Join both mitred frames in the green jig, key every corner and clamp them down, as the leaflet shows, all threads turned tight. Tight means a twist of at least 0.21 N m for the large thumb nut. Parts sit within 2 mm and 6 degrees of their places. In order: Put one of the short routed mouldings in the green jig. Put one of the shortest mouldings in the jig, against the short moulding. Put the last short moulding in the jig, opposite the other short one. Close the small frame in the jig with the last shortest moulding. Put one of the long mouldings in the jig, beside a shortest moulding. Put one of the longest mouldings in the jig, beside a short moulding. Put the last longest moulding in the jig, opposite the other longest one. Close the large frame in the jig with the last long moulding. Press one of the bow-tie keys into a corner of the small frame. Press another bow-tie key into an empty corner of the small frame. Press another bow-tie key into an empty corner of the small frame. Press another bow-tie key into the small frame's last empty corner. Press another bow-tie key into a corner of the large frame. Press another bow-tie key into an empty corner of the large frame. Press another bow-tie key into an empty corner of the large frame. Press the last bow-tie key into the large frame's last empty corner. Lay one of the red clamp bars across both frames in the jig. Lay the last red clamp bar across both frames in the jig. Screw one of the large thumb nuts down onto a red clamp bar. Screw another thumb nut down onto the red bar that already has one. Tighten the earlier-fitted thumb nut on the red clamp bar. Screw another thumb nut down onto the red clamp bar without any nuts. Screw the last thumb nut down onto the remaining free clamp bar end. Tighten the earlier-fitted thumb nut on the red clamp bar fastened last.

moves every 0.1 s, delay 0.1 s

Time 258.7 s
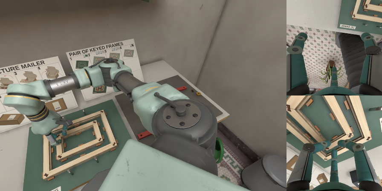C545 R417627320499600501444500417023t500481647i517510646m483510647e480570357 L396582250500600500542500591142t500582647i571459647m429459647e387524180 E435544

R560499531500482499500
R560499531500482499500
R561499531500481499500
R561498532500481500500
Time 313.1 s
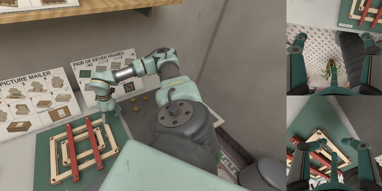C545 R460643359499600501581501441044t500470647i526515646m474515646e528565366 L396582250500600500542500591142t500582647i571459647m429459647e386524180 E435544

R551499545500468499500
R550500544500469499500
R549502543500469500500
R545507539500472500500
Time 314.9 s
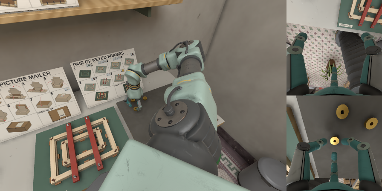C545 R488654385500600500600500499042t500471646i525514646m475514646e545559364 L396582250500600500542500591142t500582647i571459647m429459647e386524180 E435544

R502517499t500509497i489493496m512493496
R501514499t500496502i505503503m495503503
R501511499t500496502
R501507498i507504503m493504503
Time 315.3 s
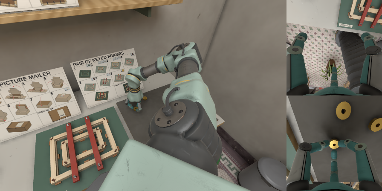C545 R489660385501600500600499499030t500476645i519511645m481511645e543561364 L396582250500600500542500591142t500582647i571459647m429459647e386524180 E435544

R500503498
hold
hold
Rm499501500
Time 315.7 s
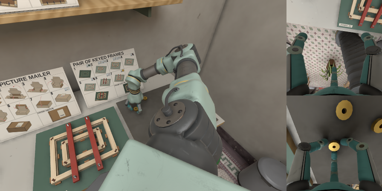C545 R489662385501600500600499499039t500472646i524514647m476514646e542562364 L396582250500600500542500591142t500582647i571459647m429459647e386524180 E435544

hold
Rm498501500
Ri501500500
Rt500505500i496497500m504498500
Rm504498500
Rm504497500
Rt500505500i496497500m504497500
Rt500505500i495497500m504497500
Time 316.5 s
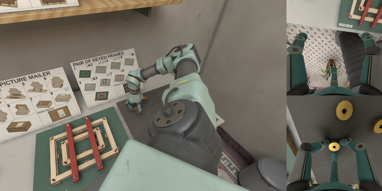C545 R489662386501600500600499499032t500477646i521512647m479512647e542562364 L396582250500600500542500591142t500582647i571459647m429459647e386524180 E435544

Rt500505500m504498500
Rt500505500i495497500m504498500
Rt500499500i494497499m500500499
Rt500504498i494496497m505497497
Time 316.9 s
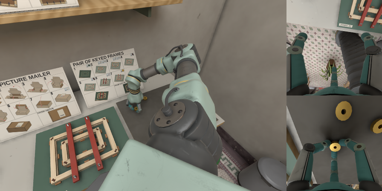C545 R489662386501600500600499499026t500481647i520512648m482511647e542562364 L396582250500600500542500591142t500582647i571459647m429459647e386524180 E435544

Rt500510495i486492493m513492493
Rt500516493i481489489m520489490
Rt500517492i479488488m521488488
Rm520488489
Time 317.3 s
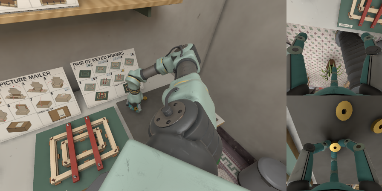C545 R489662385501600500600499499023t500482646i518510646m483510646e542562364 L396582250500600500542500591142t500582647i571459647m429459647e386524180 E435544

hold
R501492498
R501481498
R500465499
R500453499
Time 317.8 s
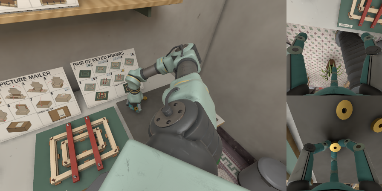C545 R489659385501600500600499499022t500483646i518510646m483510646e544560364 L396582250500600500542500591142t500582647i571459647m429459647e386524180 E435544

R494449497500496500500
R483451493500488500500
R467461487500479500500
R453476482500470500500
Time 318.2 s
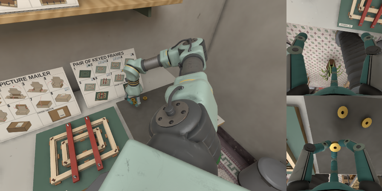C545 R485643384500600500600500507022t500483646i518510646m483510646e546556364 L396581250500600500542500591142t500582647i571459647m429459647e386524180 E435544

R444489478500464500500e455514510
R440496477500461500500
R439497477500460500500
R439498477500460500500
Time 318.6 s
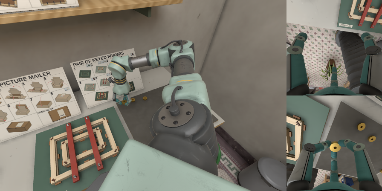C545 R467639378500600500589500546022t500483646i518510646m483510646e531561366 L396582250500600500542500591142t500582647i571459647m429459647e386524180 E435544

R440498476500460500500
R440498477500461500500
R440498476500461500500
R439498476500461500500
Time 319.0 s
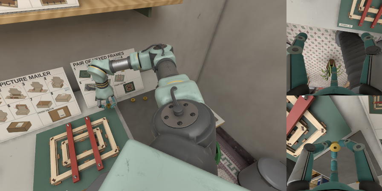C545 R446639370501600500558500582022t500483646i518510646m483510646e512564367 L396582250500600500542500591142t500582647i571459647m429459647e386524180 E435544

R441500477500461501500
R444503478500463501500
R455508482500469501500
R469512487500479500500
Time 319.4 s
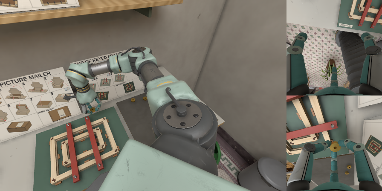C545 R426640363501600500516500599022t500483646i518510646m483510646e493566363 L396582250500600500542500591142t500582647i571459647m429459647e387524180 E435544

R484512493501489500500
R494509496501495501500
hold
hold
